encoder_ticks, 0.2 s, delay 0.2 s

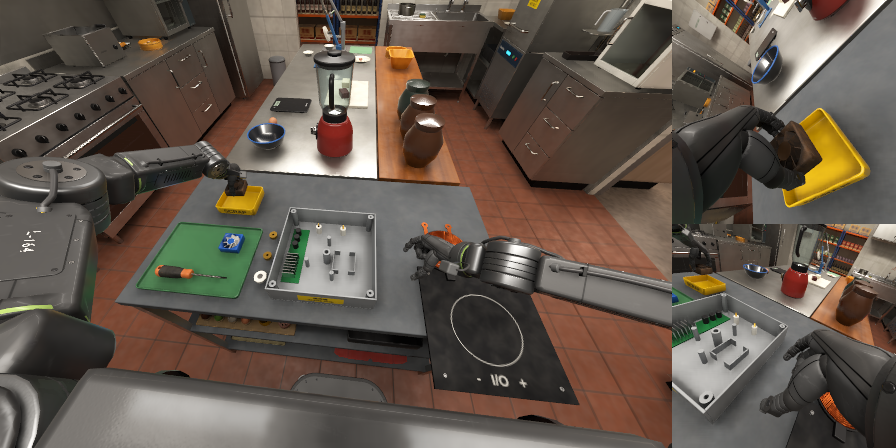R joints 77 72 -101 138 37 -41 85, 402 -140 152, -6 43 -90, 99 15 0, 40, tips 13 3 105, 12 75 105, 6 36 62, -9 34 55, -18 33 50. L joints 89 45 -119 61 72 -35 40, 667 405 97, -3 15 -99, -99 -14 1, 55, tips 12 -7 104, 20 -74 105, 5 -74 105, -9 -36 47, -18 -35 42. Torso joints 814. Base. Head 6 52. Camera 130 8 617, 62 6 -78, 10 -99 0
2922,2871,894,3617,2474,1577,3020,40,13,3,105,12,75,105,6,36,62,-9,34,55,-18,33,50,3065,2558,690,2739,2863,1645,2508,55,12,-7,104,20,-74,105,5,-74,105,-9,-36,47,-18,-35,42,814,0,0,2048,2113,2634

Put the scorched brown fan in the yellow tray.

2922,2871,894,3617,2474,1577,3019,40,13,3,105,12,76,105,6,36,62,-9,34,55,-18,33,50,3057,2550,693,2717,2868,1649,2500,40,12,-29,102,20,-65,105,5,-62,103,-9,-36,47,-18,-35,42,814,0,0,2048,2113,2634
